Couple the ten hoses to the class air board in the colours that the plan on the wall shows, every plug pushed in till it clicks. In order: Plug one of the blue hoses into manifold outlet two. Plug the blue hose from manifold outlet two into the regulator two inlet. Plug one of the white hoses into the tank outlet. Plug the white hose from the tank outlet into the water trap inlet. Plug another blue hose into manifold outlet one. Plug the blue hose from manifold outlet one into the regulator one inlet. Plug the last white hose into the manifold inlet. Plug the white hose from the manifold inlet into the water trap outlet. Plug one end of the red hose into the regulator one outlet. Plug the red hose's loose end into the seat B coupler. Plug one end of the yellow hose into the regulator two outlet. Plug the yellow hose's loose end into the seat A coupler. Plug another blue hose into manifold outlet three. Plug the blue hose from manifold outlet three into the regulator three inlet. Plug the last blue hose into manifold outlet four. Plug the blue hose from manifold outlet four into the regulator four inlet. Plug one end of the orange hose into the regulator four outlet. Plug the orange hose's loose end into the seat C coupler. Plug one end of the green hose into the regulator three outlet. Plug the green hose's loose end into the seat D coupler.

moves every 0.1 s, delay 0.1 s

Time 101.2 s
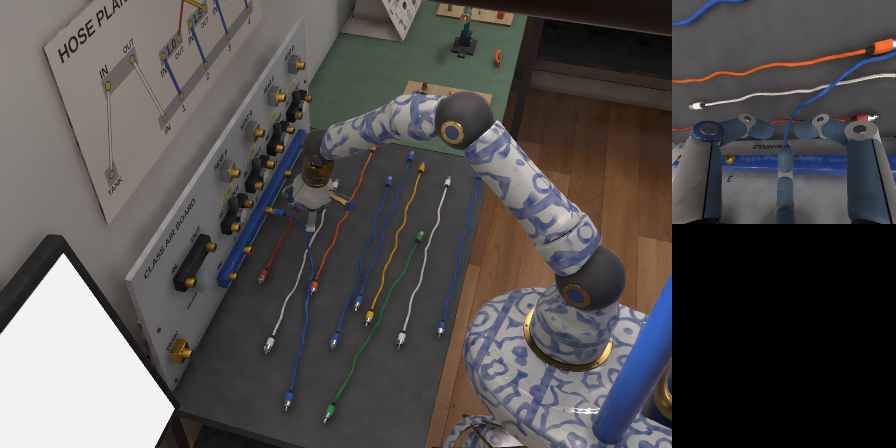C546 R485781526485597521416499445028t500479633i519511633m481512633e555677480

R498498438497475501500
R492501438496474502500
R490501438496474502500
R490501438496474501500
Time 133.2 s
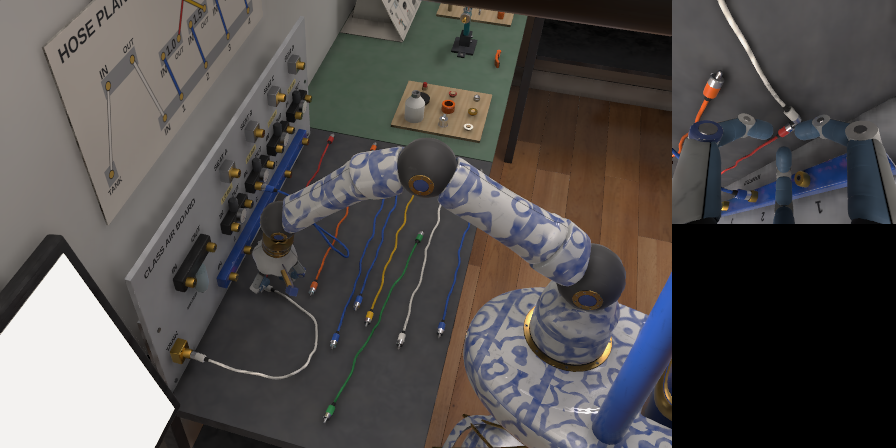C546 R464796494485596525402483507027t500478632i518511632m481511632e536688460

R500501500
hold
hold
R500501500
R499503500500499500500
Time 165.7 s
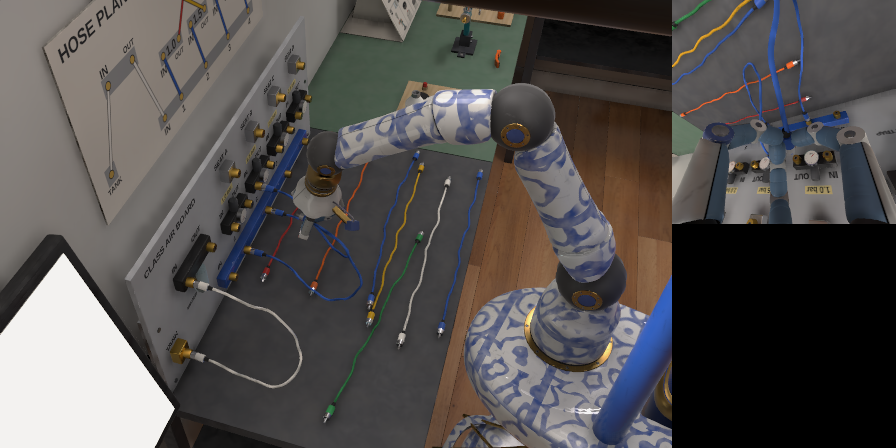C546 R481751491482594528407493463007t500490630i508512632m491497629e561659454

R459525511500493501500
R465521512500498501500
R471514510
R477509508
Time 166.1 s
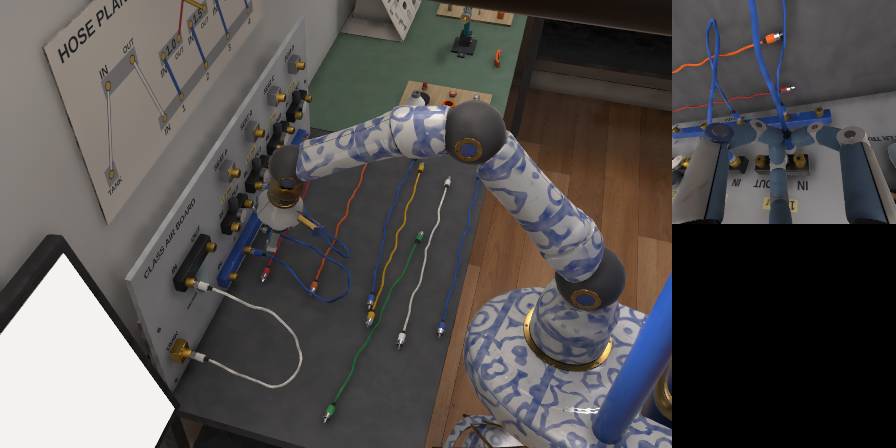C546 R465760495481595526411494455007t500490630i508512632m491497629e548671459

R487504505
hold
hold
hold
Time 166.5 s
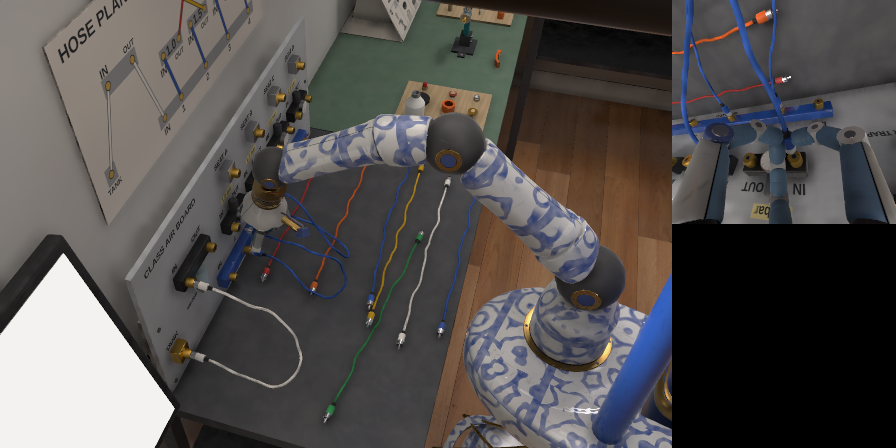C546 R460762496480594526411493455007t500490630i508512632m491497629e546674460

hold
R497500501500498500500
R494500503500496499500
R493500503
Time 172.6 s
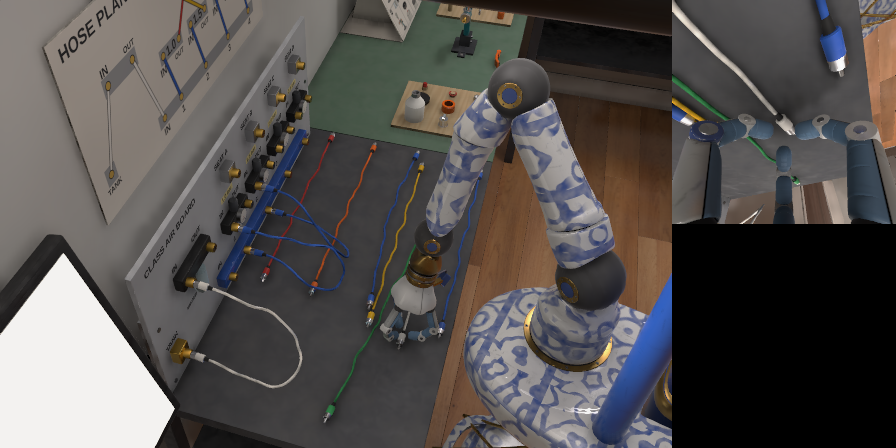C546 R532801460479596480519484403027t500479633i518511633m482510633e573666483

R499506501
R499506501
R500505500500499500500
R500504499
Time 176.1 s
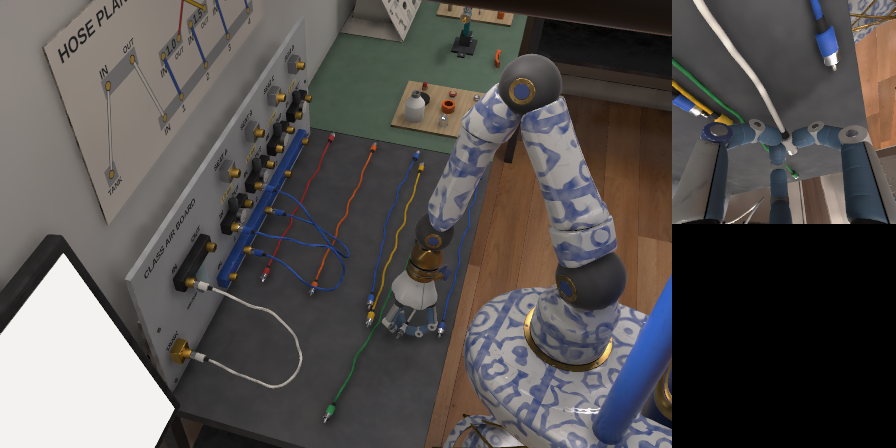C546 R532797460479596480519484403008t500489629i509512630m491497629e577663482

R499489501m512501492
R496477501500501500500
R486470504500507501500t500507495i488486489m513500491
R472470507501514501500t500509494i486485487m515499489
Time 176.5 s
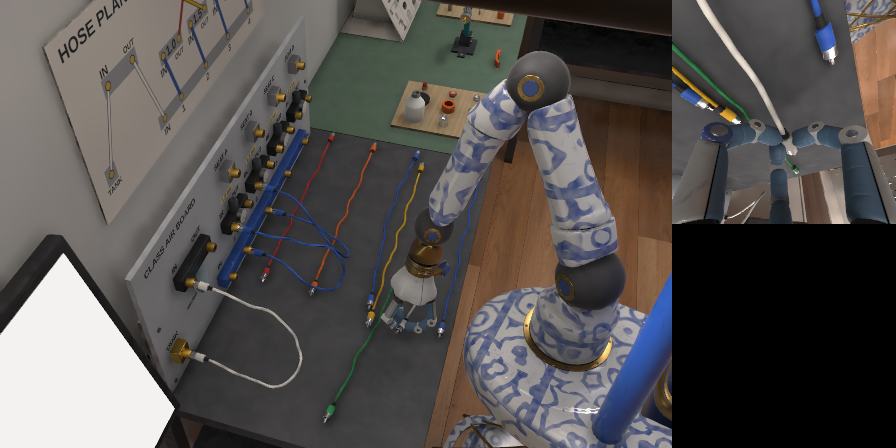C546 R531791460479596480518484403008t500489630i509512630m491498629e584659479

R455477511502523500500t500510492i484484485m517498487
R443486512503530500500t500510493i485485486m516499488
R436490509504534501500t500507495i488487489m513501491
R434488504504536501500t500509494i487485487m515500489
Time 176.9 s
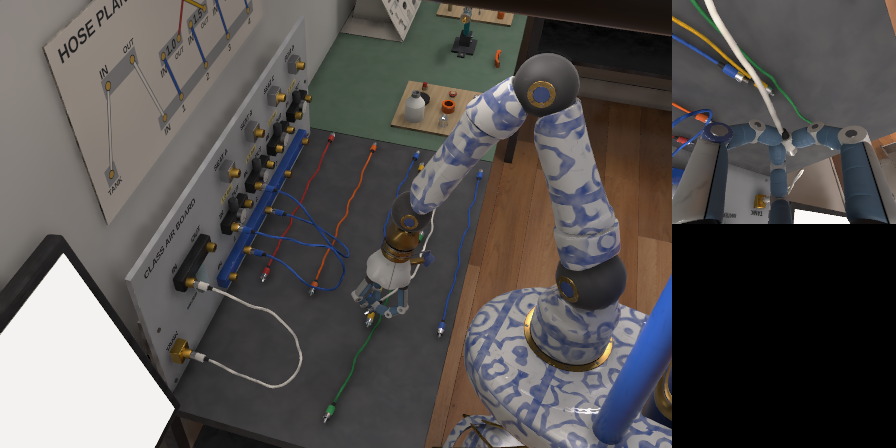C546 R511782465474596492483487402007t500489629i509512630m491497628e573656466

R435485495504537500500t500510493i485484485m517498487
R437485490505537499500t500511492i484484484
R442498504505536499500m517498486
R447513524505535499500
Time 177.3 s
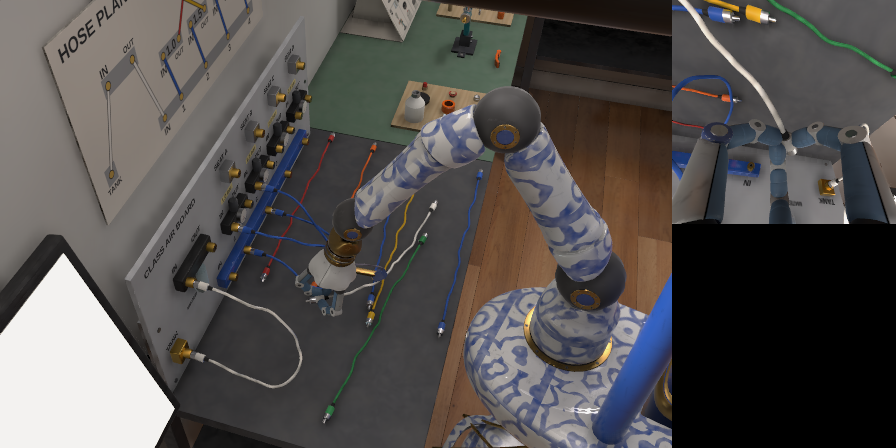C546 R485776464476596510436492424007t500490629i509512630m491497628e556662448

R454523537504533498500
R460525538504528498500
R466523533503517499500
R470519528502507501500
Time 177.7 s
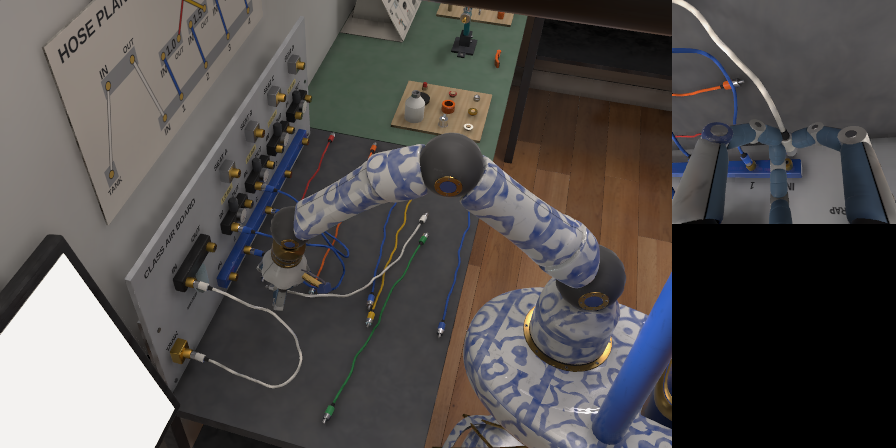C546 R466785479487597522409497458007t500490629i508512630m491497628e538680448

R474513521501502501500
R479509514
R487505508
hold
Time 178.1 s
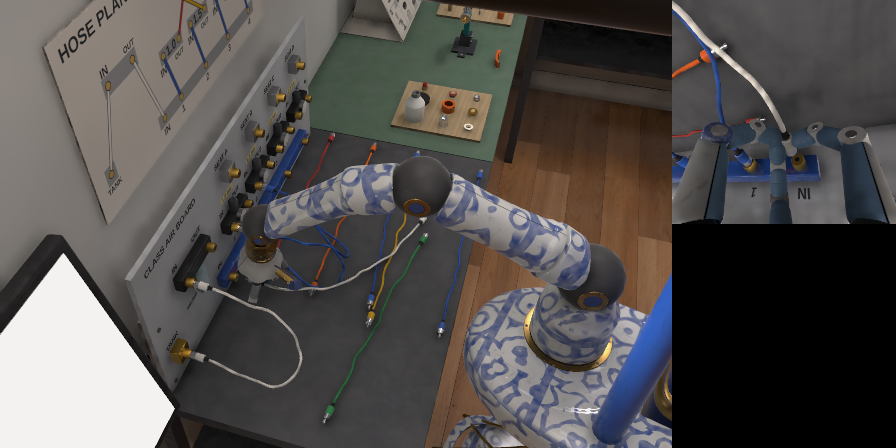C546 R457790486488596523408498461007t500490629i508512630m491497628e533689451

Rt500508495i489485489m514500490
Rt500506496i491486491m512501492
hold
hold
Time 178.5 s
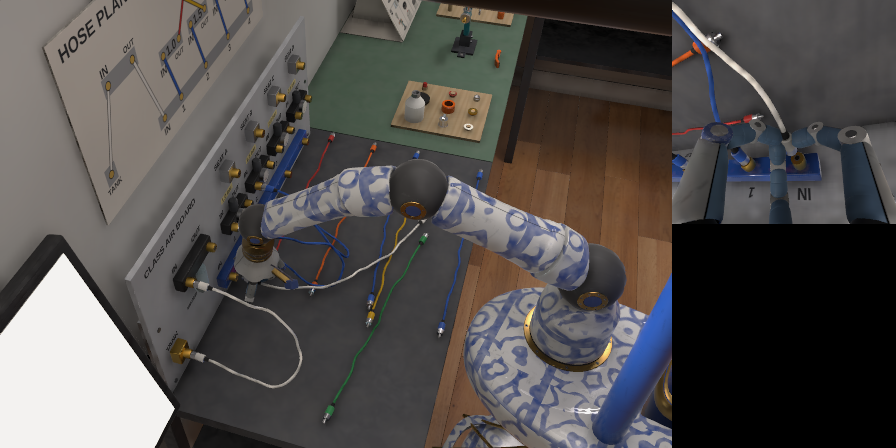C546 R456790487487596524408497461007t500489629i509512630m491497628e532690452

R498501500500498500500t500507495i489485489m514501491
R495502501500496499500t500508495
R494501502500496498500
R495500502
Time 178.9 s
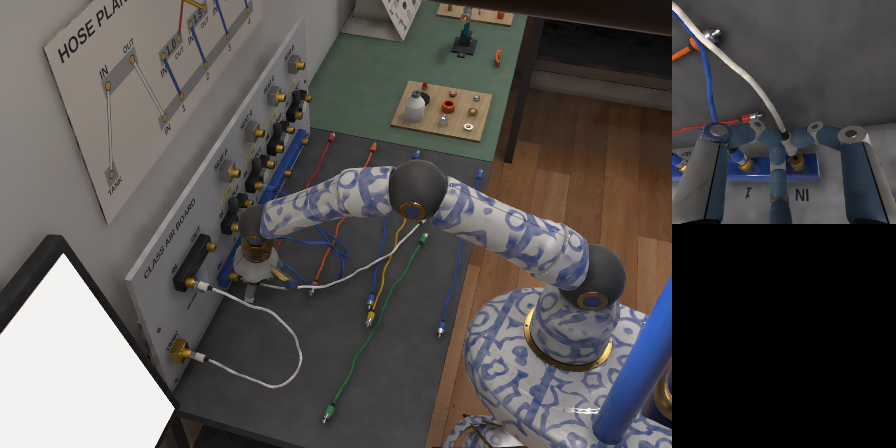C546 R455791487487596523410498457007t500489629i509512630m491497628e532692452

R496500501500499500500
R495500501
R494499502
R492500503
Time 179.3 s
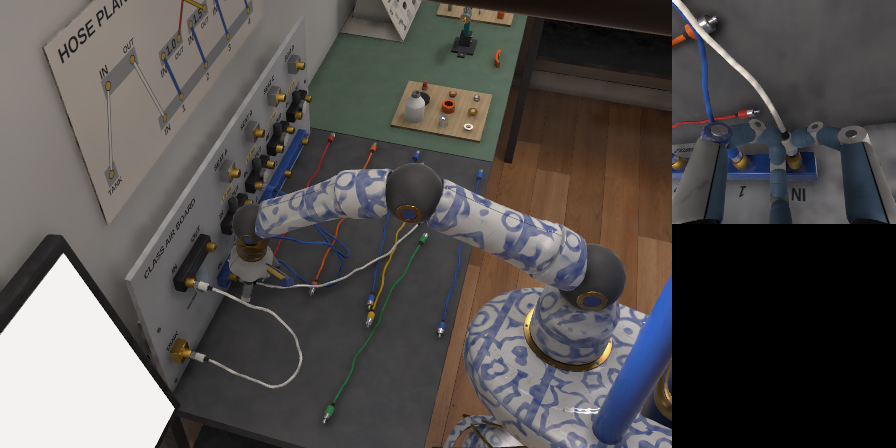C546 R453791488487596523410499456007t500489629i509512630m491497628e531695453

R491500503t500510493i486484486m516500488
R490500503t500512492i484484484m518499486
R489500502t500514490i482484482m519499484
R488500502i481485481m519498484
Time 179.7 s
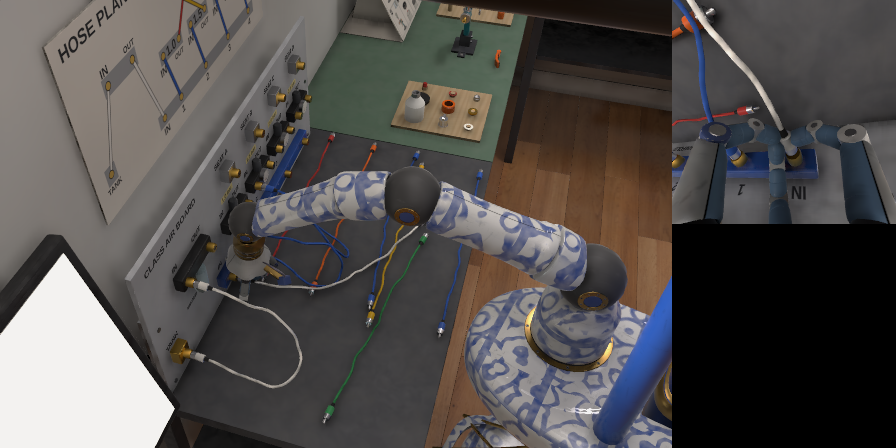C546 R451790489487596523410499456008t500488630i510510630m491496628e530697454

R491500502
Ri481485482
R494500502
R498500500
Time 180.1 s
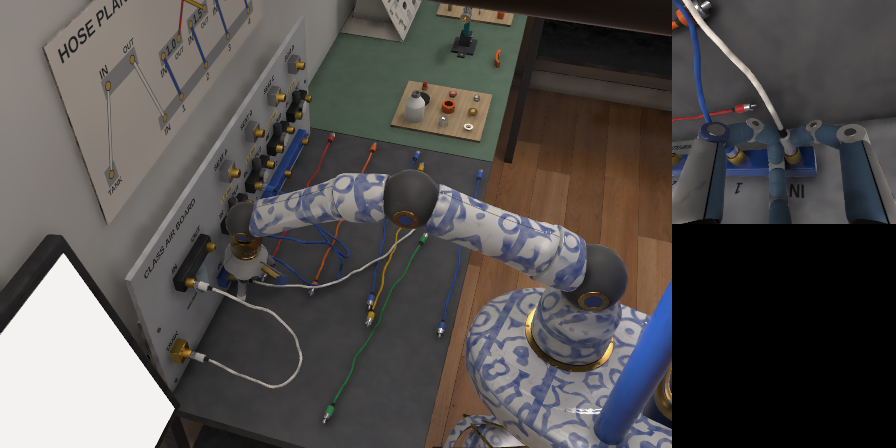C546 R450790489488596523410499456008t500487629i510509630m491495628e530698454

R500500500
R501500499
R501500499
hold
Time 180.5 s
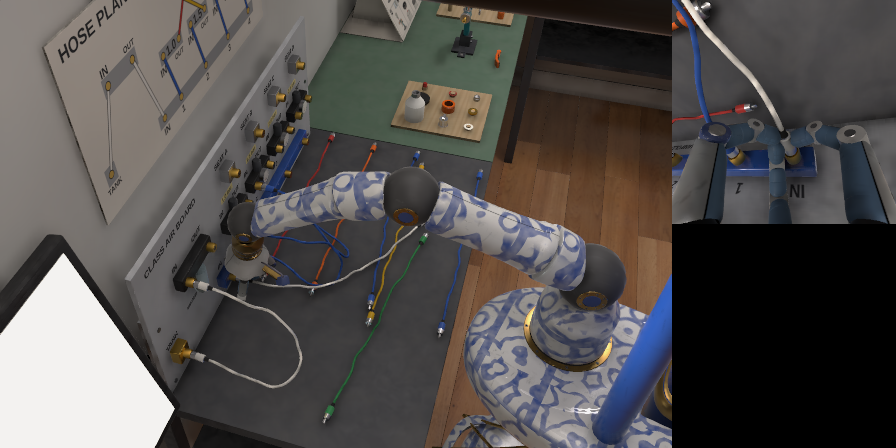C546 R451791488487596523410498456007t500488629i509510630m491496628e530696454

hold
R500500500t500509494i486488488m514497489
Rt500503498i496496497m505499497
Rt500499500i500500501m499500500
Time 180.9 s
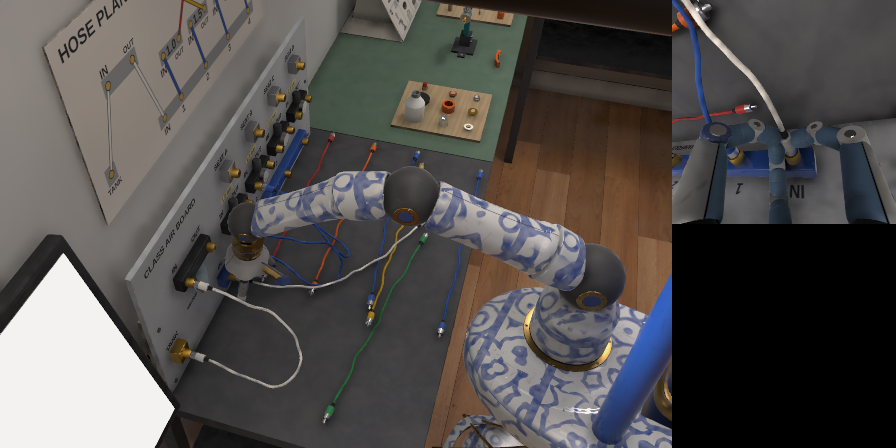C546 R451791488487596523410498456007t500489629i508511630m491496629e530696454

R502500500t500498500i501500500m499501500
R504499499i502500500m499501500
R507498498t500498500i502500500m499502500
R509493498t500494501i507501500m494507501
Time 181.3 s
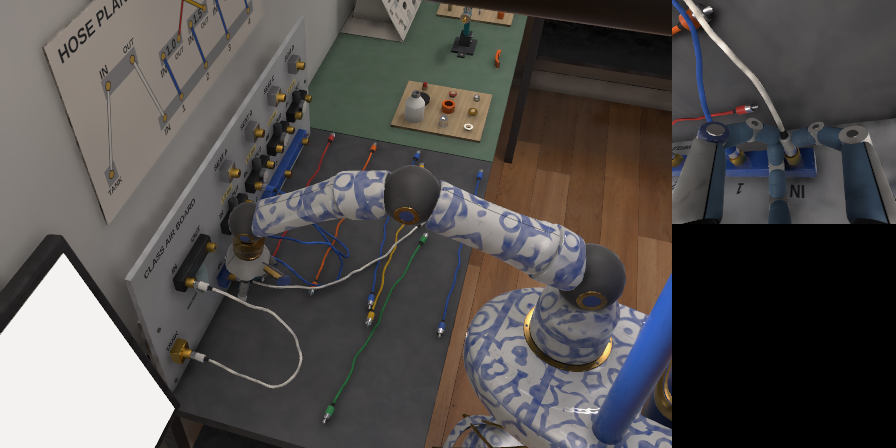C546 R452790488487596523410499456012t500486630i510512631m489496629e531694453

R509487497t500494502i509501501m490510502
R509482493t500495502i507499501m493511503
R508479488m497508502
R509472483500502500500t500498501
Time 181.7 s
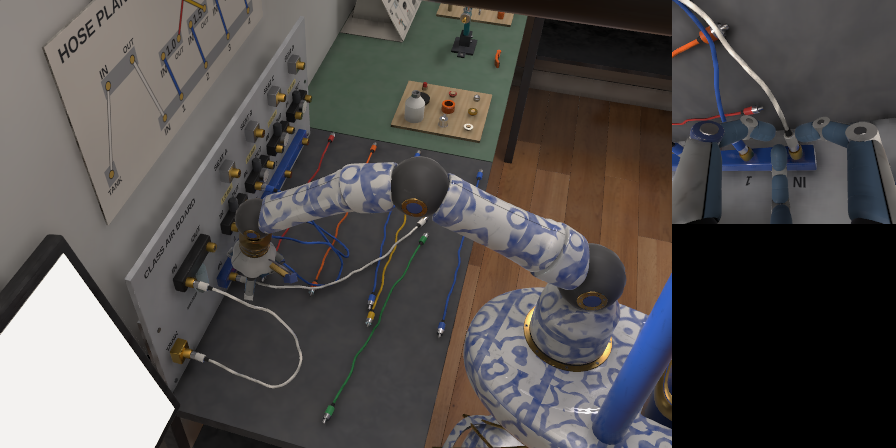C546 R456785486487596523410498456025t500480632i518512632m481507631e534687451

R512466479499505500500m500502501
R520460480499515500500m500501501
R528457484499526501500m500501501
R537463498499533501500
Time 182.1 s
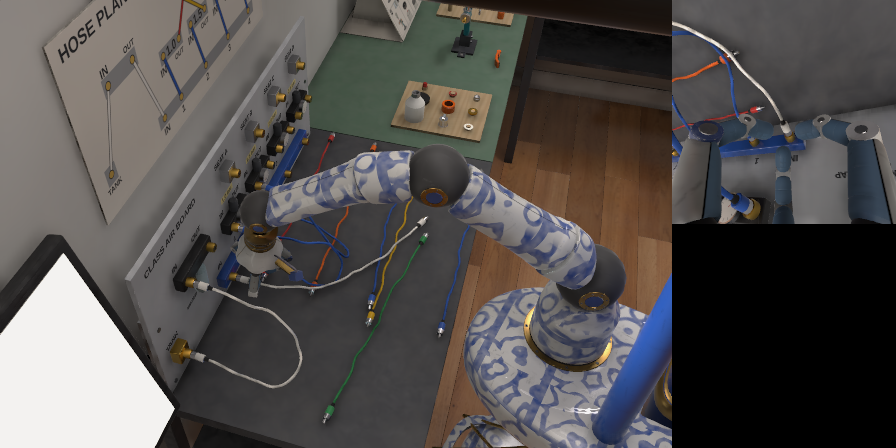C546 R462770478489596524405497470027t500479632i518511632m481510632e542674444

R544473513499536501500
R547486527499536501500
R547495534500537502500
R546500537500537502500
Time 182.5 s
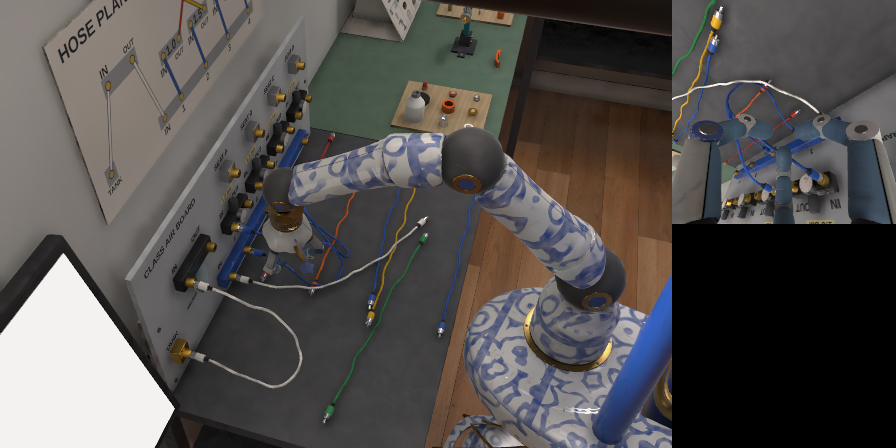C546 R481761484499597526402493520027t500479632i518511632m482510633e552665442

R546501538500537501500e508494503
R546500539501537501500
R546500538502536501500
R546500538502536501500
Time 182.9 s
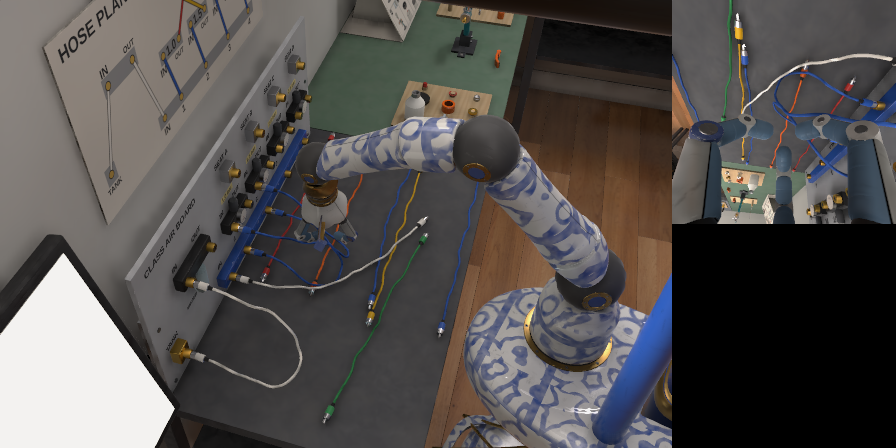C546 R498761497508597525422491562027t500479632i518511632m482510633e554663444

R545500538502536501500
R545501538502536501500
R545501539502536501500
R546500539502536500500
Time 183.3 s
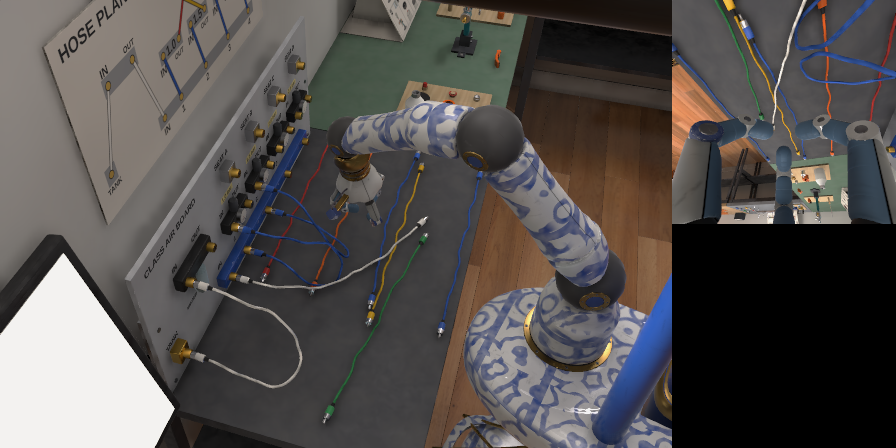C546 R520761515518596519470487595027t500479632i518511632m482510633e556662450

R546500538502536500500
R546502538503535500500
R545505538503532499500
R541513535502521499500
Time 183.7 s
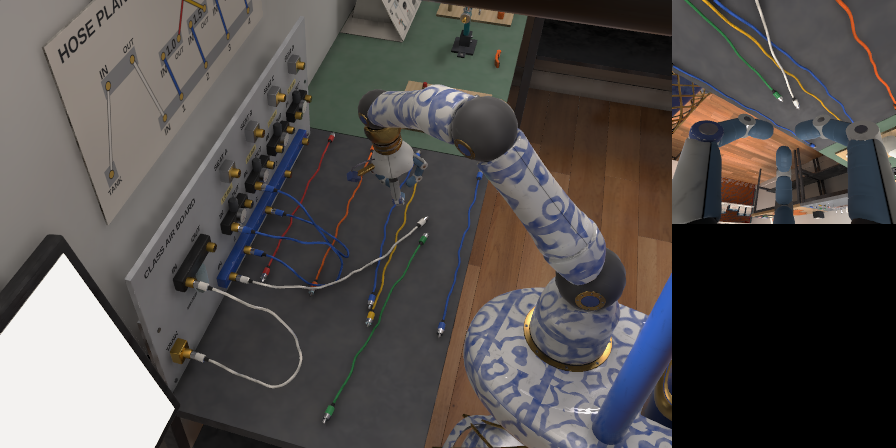C546 R540762530526596510521484596027t500479632i518511632m482510633e555666460

R535521529501511499500
R524528519500504500500
R513531511
R506529505
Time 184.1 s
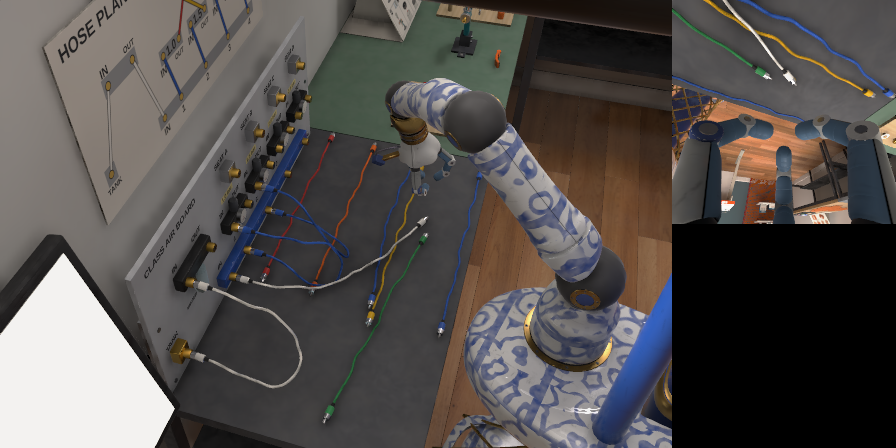C546 R552770540528596506536484592027t500479632i518511632m482510633e554670468

R502523501
R500513500
R500504500
hold
